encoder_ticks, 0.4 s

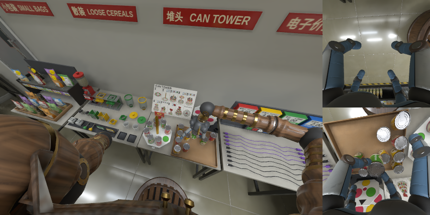R joints 47 75 -109 118 68 -81 39, 549 -147 181, 0 0 -100, 81 58 0, 45, tips 0 -32 178, 119 0 175, 0 33 177, -117 0 176. L joints 33 37 88 94 -37 -94 7, 79 782 27, 0 0 -100, 64 -77 0, 120, tips 0 70 179, 69 0 179, 0 -69 179, -69 0 179. Torso joints 453. Base. Camera 110 18 933, 63 15 -76, 23 -97 0
2584,2905,813,3387,2819,1127,2492,45,0,-32,178,119,0,175,0,33,177,-117,0,176,2423,2468,3048,3112,1626,976,2123,120,0,70,179,69,0,179,0,-69,179,-69,0,179,453,0,0,2048

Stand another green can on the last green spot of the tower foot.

2446,2884,846,3363,2823,1094,2556,31,0,-14,169,116,0,176,0,7,165,-116,0,176,2423,2468,3048,3112,1627,976,2123,121,0,70,179,70,0,179,0,-70,179,-70,0,179,453,0,0,2048
